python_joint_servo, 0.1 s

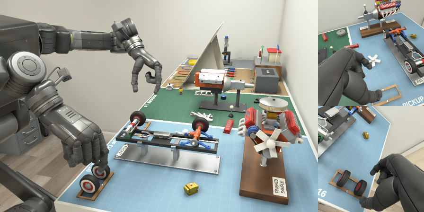R joints 130 56 -124 125 -120 61 -102, 493 -223 853, 0 0 -100, 100 -1 0, 35, tips 15 12 124, 15 81 125, 6 43 74, -10 40 66, -21 39 60. L joints 84 55 -63 122 64 -67 77, 508 120 911, 0 -48 -88, -100 -1 0, 34, tips 15 -13 124, 15 -81 126, 6 -44 74, -10 -40 66, -22 -39 60. Torso joints 173. Base. Camera 790 -640 1181, -28 88 -38, 96 29 -2
right.servo_j([2.265, 0.983, -2.166, 2.184, -2.089, 1.068, -1.778])
right.gripper.move(0.035)
right.move_thumb(0.015, 0.012, 0.124)
right.move_index(0.015, 0.081, 0.125)
right.move_middle(0.006, 0.043, 0.074)
right.move_ring(-0.010, 0.040, 0.066)
right.move_little(-0.021, 0.039, 0.060)
left.servo_j([1.458, 0.957, -1.108, 2.127, 1.115, -1.170, 1.336])
left.gripper.move(0.034)
left.move_thumb(0.015, -0.013, 0.124)
left.move_index(0.015, -0.081, 0.126)
left.move_middle(0.006, -0.044, 0.074)
left.move_ring(-0.010, -0.040, 0.066)
left.move_little(-0.022, -0.039, 0.060)
torso.move(0.173)
base.move(0.000, 0.000, 0.000)

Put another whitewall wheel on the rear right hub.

right.servo_j([2.238, 0.983, -2.172, 2.184, -2.124, 1.059, -1.760])
right.move_thumb(0.015, 0.012, 0.125)
right.move_ring(-0.010, 0.040, 0.067)
right.move_little(-0.022, 0.039, 0.059)
left.move_middle(0.006, -0.043, 0.074)
left.move_ring(-0.010, -0.041, 0.065)
left.move_little(-0.021, -0.039, 0.059)
